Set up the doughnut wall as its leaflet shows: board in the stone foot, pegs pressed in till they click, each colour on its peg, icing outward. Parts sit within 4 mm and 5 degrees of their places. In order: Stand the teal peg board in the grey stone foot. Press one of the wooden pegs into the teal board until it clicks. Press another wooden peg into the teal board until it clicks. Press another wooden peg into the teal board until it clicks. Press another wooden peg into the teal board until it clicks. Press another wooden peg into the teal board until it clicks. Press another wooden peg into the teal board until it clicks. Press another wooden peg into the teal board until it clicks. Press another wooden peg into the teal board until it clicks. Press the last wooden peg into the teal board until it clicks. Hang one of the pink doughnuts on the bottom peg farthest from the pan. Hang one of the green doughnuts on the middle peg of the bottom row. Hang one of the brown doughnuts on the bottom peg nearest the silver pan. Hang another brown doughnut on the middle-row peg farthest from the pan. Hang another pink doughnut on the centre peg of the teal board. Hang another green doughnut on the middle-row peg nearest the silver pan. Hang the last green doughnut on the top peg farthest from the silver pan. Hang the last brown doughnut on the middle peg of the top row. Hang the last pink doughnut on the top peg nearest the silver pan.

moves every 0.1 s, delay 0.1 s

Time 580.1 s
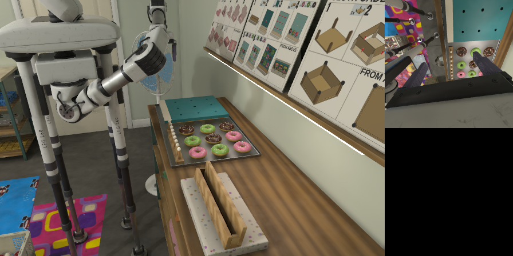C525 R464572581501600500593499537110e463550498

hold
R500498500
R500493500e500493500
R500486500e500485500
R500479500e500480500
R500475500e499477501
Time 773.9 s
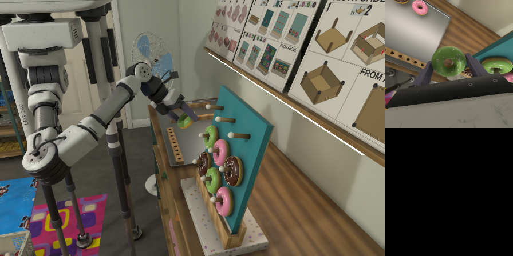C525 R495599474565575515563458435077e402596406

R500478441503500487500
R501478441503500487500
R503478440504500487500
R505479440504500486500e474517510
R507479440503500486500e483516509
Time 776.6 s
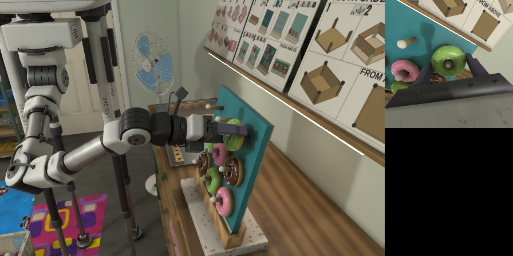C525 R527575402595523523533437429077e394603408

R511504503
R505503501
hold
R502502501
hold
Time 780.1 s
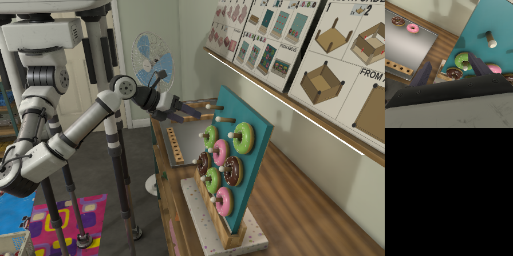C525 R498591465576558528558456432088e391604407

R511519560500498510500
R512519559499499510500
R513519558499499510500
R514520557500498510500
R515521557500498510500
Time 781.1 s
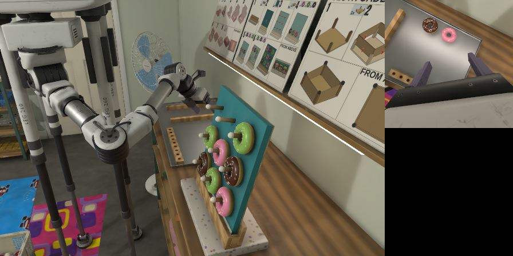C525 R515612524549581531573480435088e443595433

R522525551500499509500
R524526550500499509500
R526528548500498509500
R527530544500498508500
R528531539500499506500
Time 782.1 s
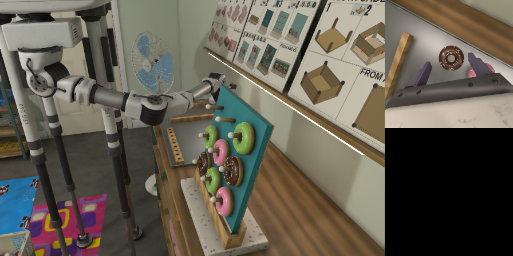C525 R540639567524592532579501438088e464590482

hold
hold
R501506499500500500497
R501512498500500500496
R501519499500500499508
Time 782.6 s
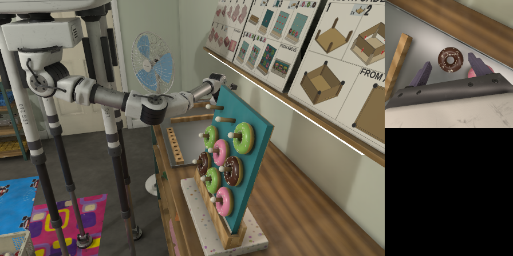C525 R541641567525591532579500438088e464591483

R500522499e496513502
R500520500
R500515500500500500497
R500508499
hold
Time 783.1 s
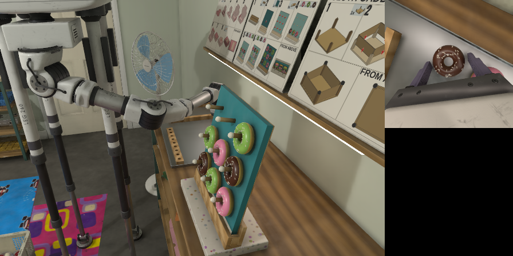C525 R541650567526591532579500438086e462596484

hold
R500500500500500500497
hold
R500500500500500500497
hold
R500499500
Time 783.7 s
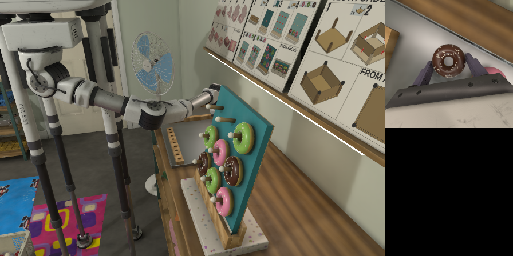C525 R541651567526591532579499438077e462596484

R500494500
R500487500
R496477496
R490470489501500498500
R481468478502500495500
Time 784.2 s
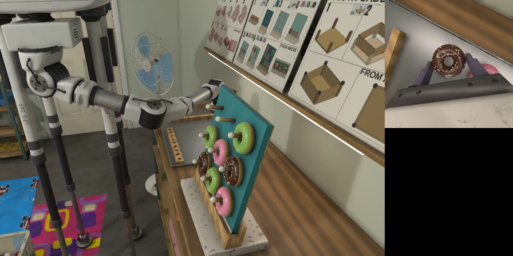C525 R539643566526591532579499438077e463594482

R473469467502500493500
R471471458503500490500e481513440
R472472453504499488500e473516439
R475474450504499487500
R477475448504500486500
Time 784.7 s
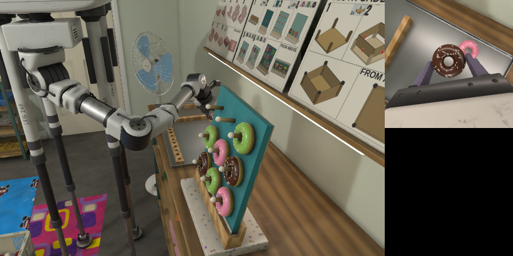C525 R524626542544582537577486438077e450600447

R478476447504500486500
R479476446503499486500
R481476446503499486500
R482476445504500486500
R483476444504500486500
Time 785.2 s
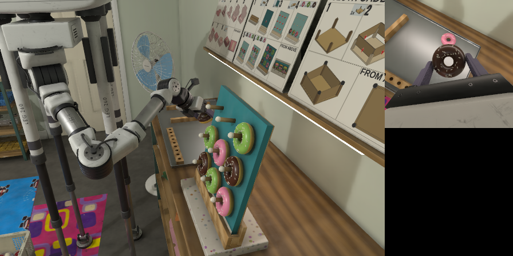C525 R513614516562566541572471437077e429605426

R484476444504500486500
R485476443504500486500
R486476443504499486500
R487476443504499486500e435505488
R488476442504500485500
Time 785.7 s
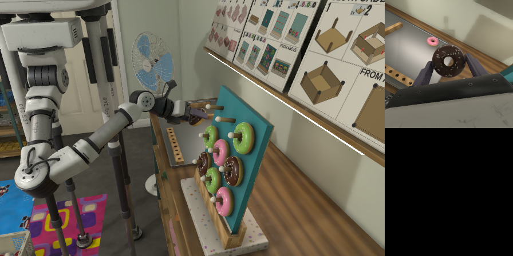C525 R503601486577545545563457436077e393610411

R489476442503500485500
R490477441503500486500
R492477441504500486500e461503505
R494476440504500486500e473514513
R497475441504500485500e488521517
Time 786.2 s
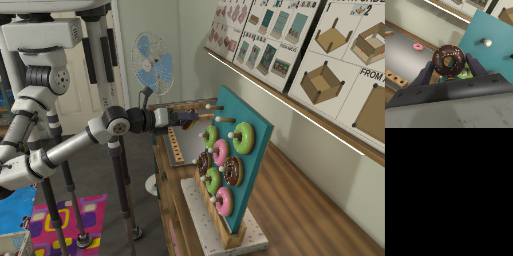C525 R496588454586520547549445432077e365610411

R500475442503499485500e502522516
R508476446503499486500
R518477452503500487500
R529482466503500490500
R534487481502500493500
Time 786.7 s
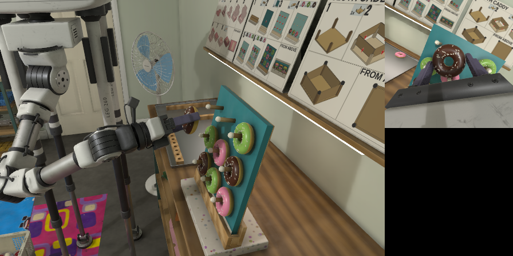C525 R500575424588495548535438430077e368619417

R528493493
R517497499
R507499501
R502500501
hold
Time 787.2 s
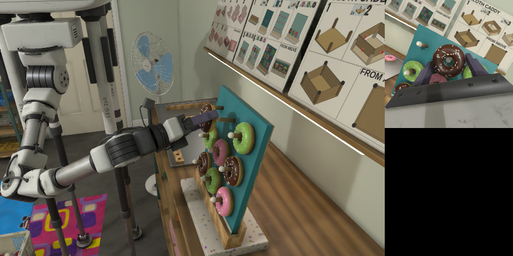C525 R510572421587490548532437429077e380617415

hold
R502501502
R506501503
R512503504500501499500
R517504505
R521506506
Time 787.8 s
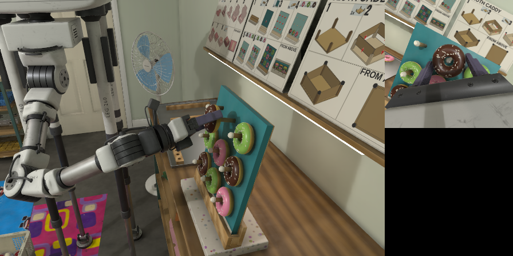C525 R514573422587490547531437429077e382617415

R523505506
R521506506
R517506505
R511505503
R505503501
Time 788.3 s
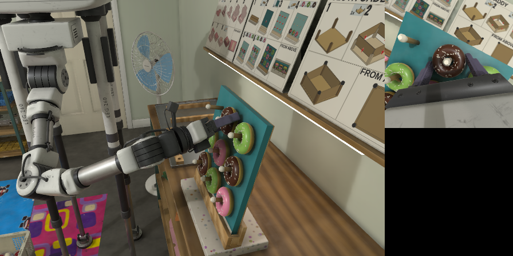C525 R524576425587490547531437429077e391616415

R503502501
hold
hold
R501501500
hold
hold
hold
R500500500
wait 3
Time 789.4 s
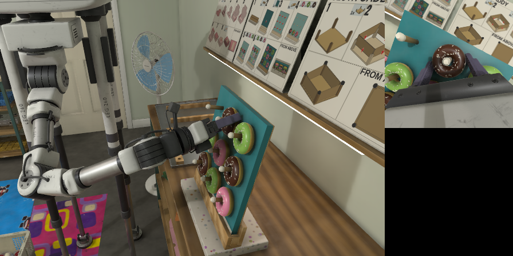C525 R525576425587489547531437429077e391616415

R500500500500500500512
hold
hold
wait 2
R498501499
R495502497
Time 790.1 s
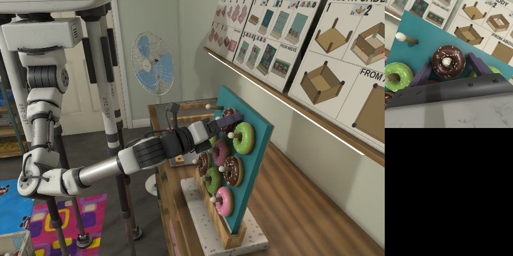C525 R525576425587489547531437429089e391616415

R486503494
R475503490
R466505495
R461509506
R462513521
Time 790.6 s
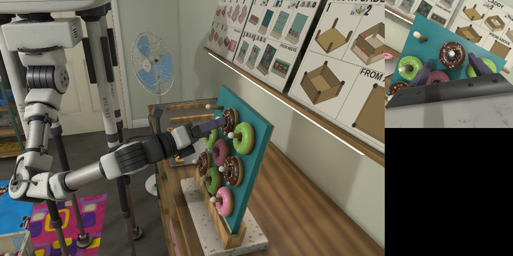C525 R512579423588489547531437429089e383620418

R466516536
R474519548
R482520555500499501500
R489521558500499503500
R494522559499499506500
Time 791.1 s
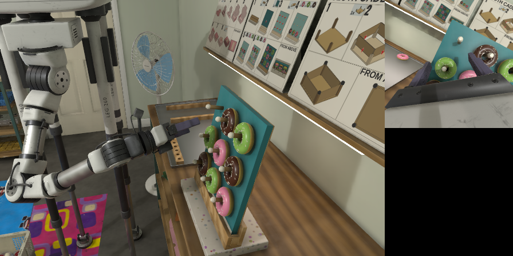C525 R498589446588490547532438428089e368633432

R498523559497499510500
R501525559496499515500e504494491
R504527559495500519500e521502499
R507527558494500521500e535510509
R510527556494501522500e547510512
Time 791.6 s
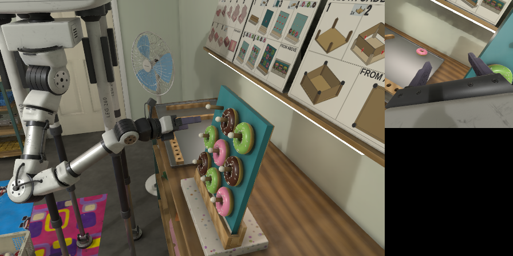C525 R500604481586520547550445433089e373636435

R512528554495501522500
R515528552495501522500e561495504
R517527549495500521500e566480492
R520526548494500520500e570474496
R524526548494500521500e573473508
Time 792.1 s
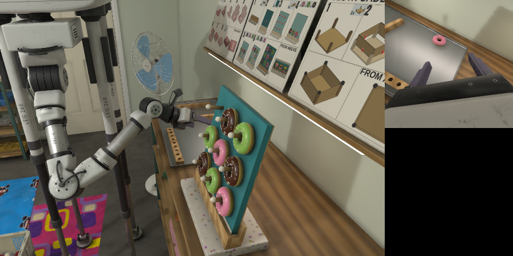C525 R509617506573552544566461436089e399634435

R528526547495500521500
R532525545495501521500
R535525541494500522500
R539524537494500521500
R542522533495500519500
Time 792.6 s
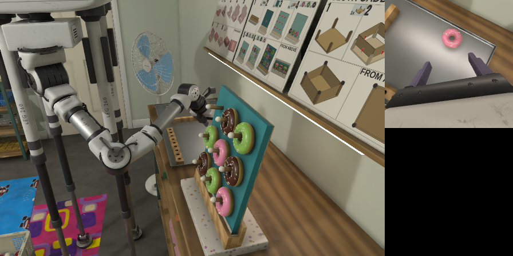C525 R526631530546581537577484438089e437617446

R543519528496500516500
R538514521497501512500
R529509513499501507500
R518505506500500503500
R509502501
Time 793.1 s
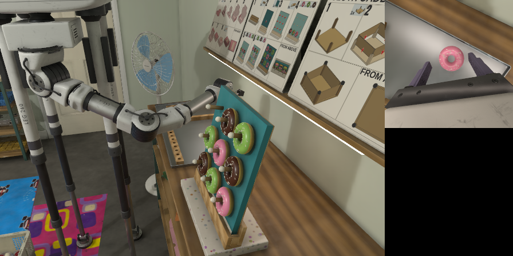C525 R545638542525591532578500438089e458599468

hold
hold
hold
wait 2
R500502500
hold
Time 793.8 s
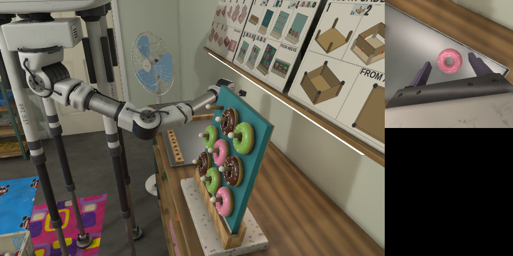C525 R547638542526591532578500438089e459598470

hold
hold
R499505499500500500497
R498511499500500500496
R498518499500500500508
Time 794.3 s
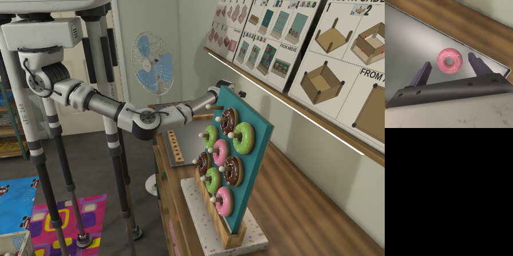C525 R546641542526591532578500438089e459599470

R499522499
R499521499
R499515500500499500497e497508504
R500508500
hold
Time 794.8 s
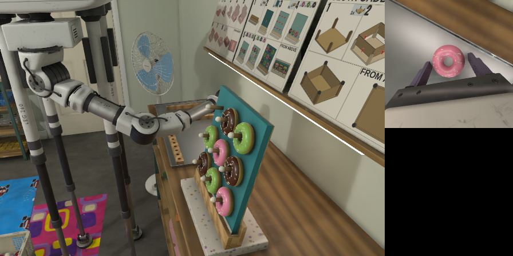C525 R546650542525591532579500439087e457603471

R500500500500501500508
R500500500500501500497
R500500500
hold
R500500500500500500496
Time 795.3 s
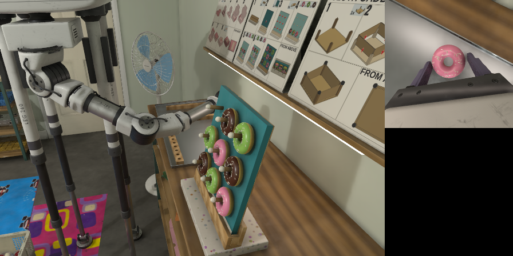C525 R546650542525591532578500438082e457604471

R500500500500500500497
hold
R500500500500500500497
hold
R500499500
R500493500
R500486499
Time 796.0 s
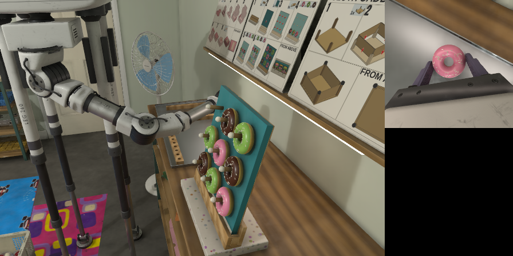C525 R546649542525591532578500438077e457603471

R497476495500500499500
R493467490501500498500
R486462478502499494500
R480461467503499489500e479514455
R475463460504500485500e468522450
